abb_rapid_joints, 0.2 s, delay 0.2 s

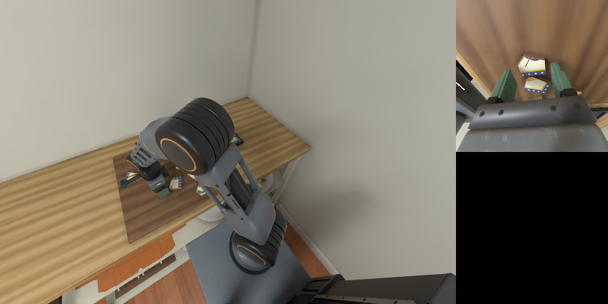R joints -29 23 114 0 43 114, 419 202 53, 0 0 -100, 99 10 0, 63. Torso joints 462. Base. Camera 7 127 646, 56 -33 -76, -51 -86 0
MoveAbsJ [-29.5,22.7,114.0,-0.2,43.1,113.7], vmax, fine, tool0;
g_MoveTo 63.3;
Set_torso [462.5];
Set_base [0.0,0.0,0.0];

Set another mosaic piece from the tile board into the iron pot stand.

MoveAbsJ [-29.3,23.9,113.9,-0.4,42.5,113.8], vmax, fine, tool0;
g_MoveTo 60.3;
Set_base [0.1,0.0,0.0];
